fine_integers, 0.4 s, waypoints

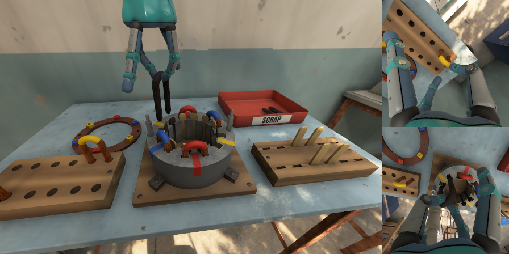R 448 63 1053, 1 -1 -100, -40 -92 0, 7, tips 0 -8 122, 77 0 121, 0 12 122, -82 0 119. L 292 353 1003, -1 0 -100, -100 -10 1, 26, tips 0 20 123, 94 0 111, 0 -20 123, -94 0 110. Base. Head 0 36. Camera 164 0 1128, 81 0 -58, 0 -100 0
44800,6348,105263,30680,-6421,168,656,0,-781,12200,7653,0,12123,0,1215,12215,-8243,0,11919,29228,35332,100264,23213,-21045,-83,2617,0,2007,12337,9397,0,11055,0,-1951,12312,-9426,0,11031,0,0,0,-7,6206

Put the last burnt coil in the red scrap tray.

45549,5210,108454,30688,-6836,266,0,0,1342,10667,7629,0,12133,0,-1842,9863,-8412,0,11828,29226,35321,100273,23215,-21046,-82,2634,0,1989,12331,9657,0,10819,0,-1985,12325,-9741,0,10719,1,1,-4,-10,6205
